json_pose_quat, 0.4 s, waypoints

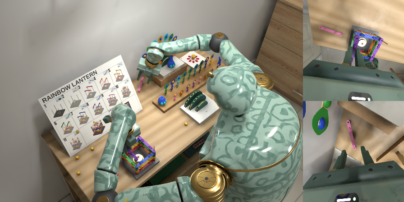R 645 -253 78, 29 11 -95, -89 -34 -31, 44. L 459 169 147, 0 0 -100, -29 -96 0, 11. Base. Camera 55 659 1166, 33 -56 -76, -86 -51 0
{"right": {"position": [0.645, -0.253, 0.078], "rotation": [0.131, -0.812, 0.561, -0.090], "gripper": 0.044}, "left": {"position": [0.459, 0.169, 0.147], "rotation": [0.001, 0.989, -0.146, 0.001], "gripper": 0.011}, "base": [0.000, 0.000, 0.000]}

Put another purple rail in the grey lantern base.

{"left": {"position": [0.459, 0.169, 0.140], "gripper": 0.000}}
